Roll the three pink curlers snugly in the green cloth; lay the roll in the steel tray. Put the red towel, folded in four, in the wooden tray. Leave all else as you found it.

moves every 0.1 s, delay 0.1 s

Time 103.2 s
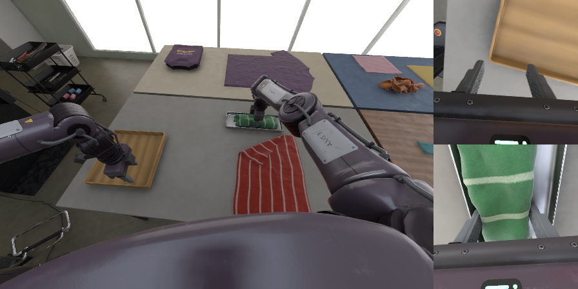C556 R558663398501599514488514402069e555568315 L416637307500600500488500599064e372544254 E492556

R501487495 L525486508e510489523
R501480494 L537480513e518480534
R502475493 L544476516e524474539
R501471489 L548477517e530474541
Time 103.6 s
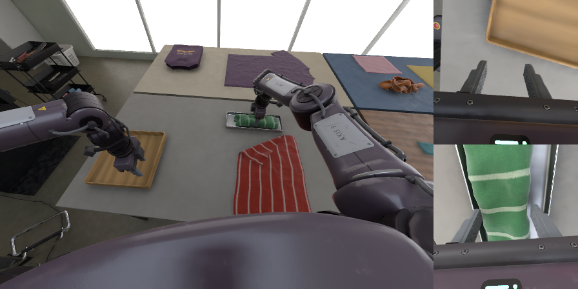C556 R558655397502599514488514402074e564559316 L431630312500600500488500599044e379537266 E492556

R499470484500500500471 L548481517500501500500e533478539
R496472479499499500500 L549485517e538478537
R492476474498497500500 L549489517e541483535
R489475468497496500500 L549494518e540493533
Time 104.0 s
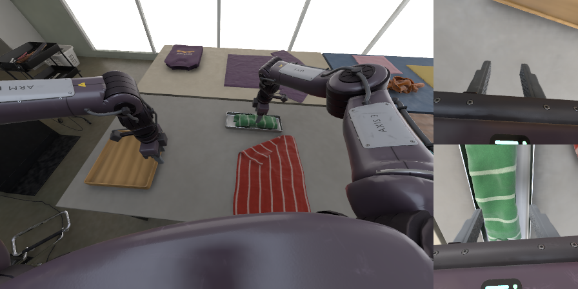C556 R555644389501599513490513401055e577548313 L452623320500600500489500599044e395527281 E492556

R488471462497496500500 L548497518501501500500e542499531
R486468459497495500500 L540498514
R486469457496495500500 L528499509
R484472455496495500500 L514499504
